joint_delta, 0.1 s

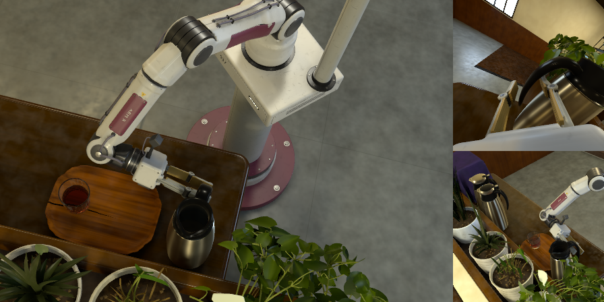R joints -11 57 75 -118 -102 0, 467 331 189, -61 77 -21, 50 57 66, 56. Camera 849 749 1679, -30 -29 -91, -84 53 10

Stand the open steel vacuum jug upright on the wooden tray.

R490495516505512493460
